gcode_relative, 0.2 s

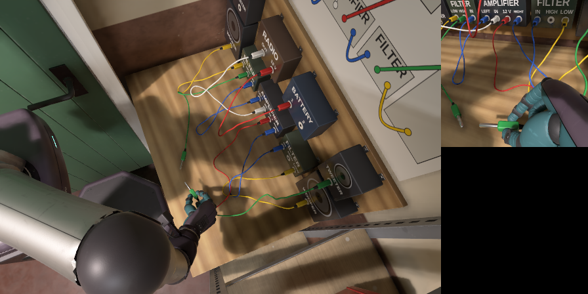R 407 -111 57, -4 65 -76, 100 5 -1, 2, tips 16 34 124, 16 58 125, 7 45 62, -10 42 56, -22 42 51. Base. Camera 404 -233 892, 15 27 -95, 92 -38 4

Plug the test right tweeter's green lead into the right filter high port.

G91 G1 X3.8 Y7.3 Z8.4 A1.0 B0.8 C-8.0 S0.0
M100 (thumb) -1.8 -0.5 0.1
